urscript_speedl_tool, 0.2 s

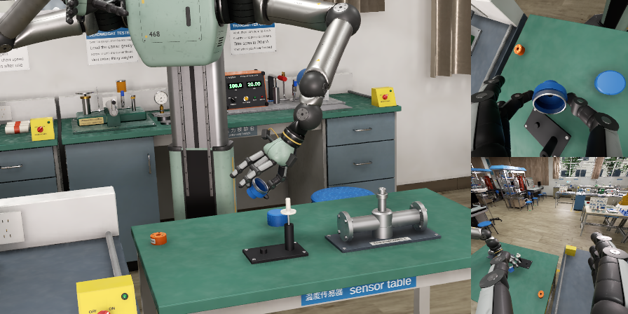R -368 9 1824, 50 29 -81, -84 -7 -54, 126, tips 0 -75 145, 23 74 147, 0 74 147, -23 74 147. L 37 490 1766, -59 80 9, 68 43 60, 50, tips 0 36 145, 23 -78 145, 0 -32 146, -23 -80 144. Base. Camera 1437, -1 23 97, 100 5 0

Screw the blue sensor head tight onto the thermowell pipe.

speedl(in_tool([0.000, 0.000, 0.000, 0.00, 0.00, 0.00]), a=5) # right
rq_move(0) # right
set_thumb([0.000, 0.000, 0.000]) # right
set_index([0.000, 0.000, 0.000]) # right
set_middle([0.000, 0.000, 0.000]) # right
set_ring([0.000, 0.000, 0.000]) # right
speedl(in_tool([-0.056, 0.036, -0.114, 0.19, -0.74, 0.37]), a=5) # left
rq_move(184) # left
set_thumb([0.000, 0.000, 0.000]) # left
set_index([0.000, 0.000, 0.000]) # left
set_middle([0.000, 0.000, 0.000]) # left
set_ring([0.000, 0.002, -0.002]) # left
set_base([0.000, 0.000, 0.00])
